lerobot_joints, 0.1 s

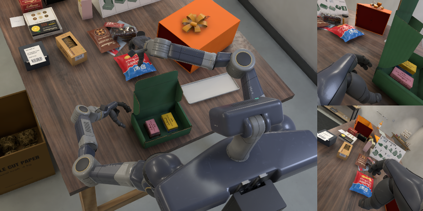R joints 0 105 -97 55 68 -64 64, 676 63 319, 17 9 -98, 98 1 17, 73, tips 15 3 125, 24 91 125, 7 90 125, -10 40 66, -21 40 59. L joints 43 60 -85 46 127 -68 -34, 546 151 60, -43 -63 -65, -82 57 0, 73, tips 15 -3 125, 23 -91 126, 6 -91 125, -10 -40 66, -21 -39 60. Torso joints 691. Base. Camera -299 502 1496, 49 -30 -82, -39 -91 10
{"right_j1.pos": -0.4, "right_j2.pos": 105.3, "right_j3.pos": -97.1, "right_j4.pos": 55.2, "right_j5.pos": 68.1, "right_j6.pos": -63.6, "right_j7.pos": 64.2, "right_grip.pos": 76, "right_thumb_x.pos": 15.1, "right_thumb_y.pos": 2.9, "right_thumb_z.pos": 124.6, "right_index_x.pos": 23.6, "right_index_y.pos": 90.6, "right_index_z.pos": 125.4, "right_middle_x.pos": 6.7, "right_middle_y.pos": 90.3, "right_middle_z.pos": 125.3, "right_ring_x.pos": -10.1, "right_ring_y.pos": 40.3, "right_ring_z.pos": 66.3, "right_little_x.pos": -21.1, "right_little_y.pos": 39.5, "right_little_z.pos": 59.3, "left_j1.pos": 42.7, "left_j2.pos": 60.4, "left_j3.pos": -84.7, "left_j4.pos": 46.3, "left_j5.pos": 127.0, "left_j6.pos": -68.1, "left_j7.pos": -33.6, "left_grip.pos": 76, "left_thumb_x.pos": 14.7, "left_thumb_y.pos": -3.0, "left_thumb_z.pos": 124.5, "left_index_x.pos": 23.5, "left_index_y.pos": -90.8, "left_index_z.pos": 125.6, "left_middle_x.pos": 6.2, "left_middle_y.pos": -90.9, "left_middle_z.pos": 125.1, "left_ring_x.pos": -9.7, "left_ring_y.pos": -40.4, "left_ring_z.pos": 65.7, "left_little_x.pos": -21.4, "left_little_y.pos": -38.7, "left_little_z.pos": 59.7, "t1.pos": 690.8, "forward.pos": 0.0, "left.pos": 0.0, "turn_left.pos": 0.0}

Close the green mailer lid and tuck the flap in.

{"right_j1.pos": -0.4, "right_j2.pos": 105.2, "right_j3.pos": -97.2, "right_j4.pos": 55.5, "right_j5.pos": 68.0, "right_j6.pos": -63.6, "right_j7.pos": 64.5, "right_grip.pos": 76, "right_thumb_x.pos": 15.1, "right_thumb_y.pos": 3.0, "right_thumb_z.pos": 124.6, "right_index_x.pos": 23.6, "right_index_y.pos": 90.9, "right_index_z.pos": 125.4, "right_middle_x.pos": 6.7, "right_middle_y.pos": 90.4, "right_middle_z.pos": 125.3, "right_ring_x.pos": -10.1, "right_ring_y.pos": 40.3, "right_ring_z.pos": 66.3, "right_little_x.pos": -21.6, "right_little_y.pos": 39.6, "right_little_z.pos": 58.9, "left_j1.pos": 42.8, "left_j2.pos": 60.4, "left_j3.pos": -84.7, "left_j4.pos": 46.4, "left_j5.pos": 127.0, "left_j6.pos": -68.0, "left_j7.pos": -33.5, "left_grip.pos": 76, "left_thumb_x.pos": 14.8, "left_thumb_y.pos": -2.7, "left_thumb_z.pos": 124.5, "left_index_x.pos": 23.4, "left_index_y.pos": -91.1, "left_index_z.pos": 125.3, "left_middle_x.pos": 6.2, "left_middle_y.pos": -91.1, "left_middle_z.pos": 125.1, "left_ring_x.pos": -9.8, "left_ring_y.pos": -40.5, "left_ring_z.pos": 65.7, "left_little_x.pos": -21.2, "left_little_y.pos": -38.7, "left_little_z.pos": 59.8, "t1.pos": 690.8, "forward.pos": 0.0, "left.pos": 0.1, "turn_left.pos": 0.0}
